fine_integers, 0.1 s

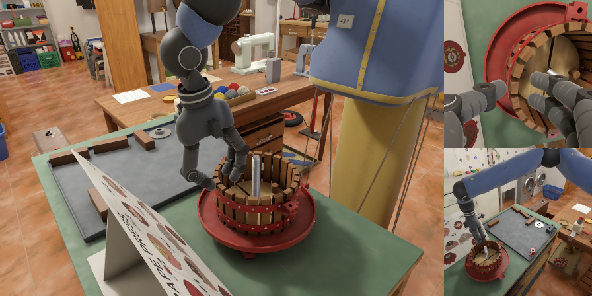R 828 145 169, -20 2 -98, -98 6 20, 28, tips 0 -26 177, 15 24 178, -15 24 178. Base. Camera 1109 562 520, -50 -72 -49, -81 59 -4
82806,14499,16867,20535,-21857,-2241,2809,0,-2613,17655,1517,2440,17770,-1517,2450,17794,0,0,0

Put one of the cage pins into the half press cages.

81162,10463,18465,20521,-21836,-2271,2814,0,-2642,17669,1517,2405,17759,-1517,2463,17789,-3,-3,-4
